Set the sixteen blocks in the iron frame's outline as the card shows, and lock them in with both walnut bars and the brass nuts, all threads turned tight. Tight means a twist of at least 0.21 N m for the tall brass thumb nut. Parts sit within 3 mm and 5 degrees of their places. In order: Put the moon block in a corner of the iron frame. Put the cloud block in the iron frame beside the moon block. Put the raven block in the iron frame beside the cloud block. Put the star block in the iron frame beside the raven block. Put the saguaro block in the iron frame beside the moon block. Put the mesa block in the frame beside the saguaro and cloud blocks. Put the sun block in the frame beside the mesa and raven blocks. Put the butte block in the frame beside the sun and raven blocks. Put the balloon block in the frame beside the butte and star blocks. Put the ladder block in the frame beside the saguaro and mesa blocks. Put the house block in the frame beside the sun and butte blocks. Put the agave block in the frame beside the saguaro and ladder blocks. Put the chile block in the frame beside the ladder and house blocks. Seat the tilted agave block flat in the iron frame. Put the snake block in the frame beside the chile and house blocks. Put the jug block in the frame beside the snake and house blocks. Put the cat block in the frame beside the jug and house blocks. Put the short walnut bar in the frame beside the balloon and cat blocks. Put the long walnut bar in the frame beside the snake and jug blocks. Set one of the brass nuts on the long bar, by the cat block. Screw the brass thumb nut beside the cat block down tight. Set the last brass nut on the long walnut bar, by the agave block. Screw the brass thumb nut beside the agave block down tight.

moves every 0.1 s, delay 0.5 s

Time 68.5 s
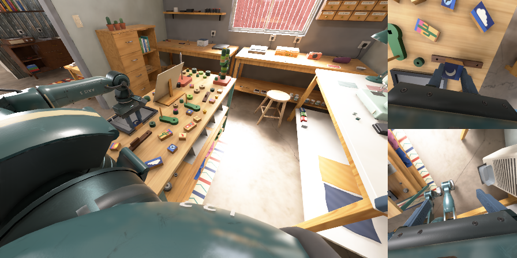C544 R595565256500600500578500437110e624520189 L431605365500600500448500414039e391542302 E539544

B447528426
B450527430
B452525433
B455524436
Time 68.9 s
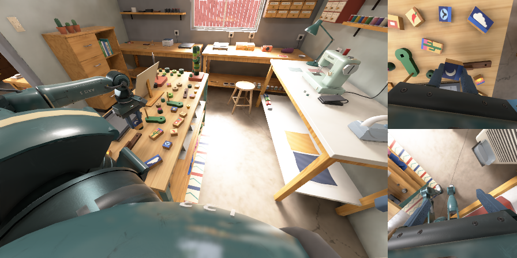C544 R595565256500600500578500437110e625520189 L431605365500600500448500414039e391542302 E539544

B458522441
B461520446
B465517452
B469515457
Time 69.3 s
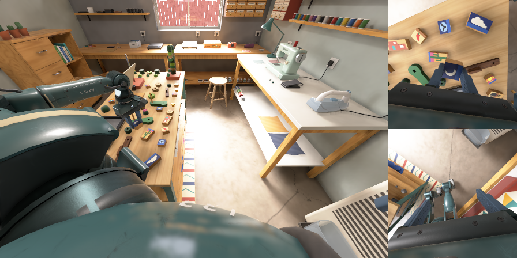C544 R595565256500600500578500437110e625520189 L431605365500600500448500414039e391542302 E539544

B472514462
B476512467
B480509473
B485507479
